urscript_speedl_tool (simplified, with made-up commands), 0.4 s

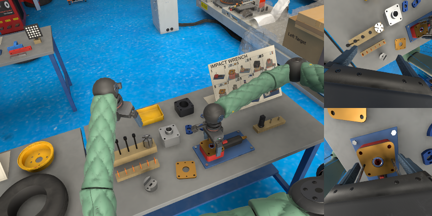R 150 972 791, 0 100 0, -35 0 94, 107. L -210 737 746, 17 97 19, 93 -10 -35, 110. Camera 1035, -6 67 74, 100 9 0

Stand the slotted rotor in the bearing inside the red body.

right: speedl(in_tool([0.000, 0.000, 0.000, 0.00, 0.00, 0.00]), a=5)
right: rq_move(8)
left: speedl(in_tool([0.105, 0.013, 0.010, 0.03, -0.25, 0.36]), a=5)
left: rq_move(0)
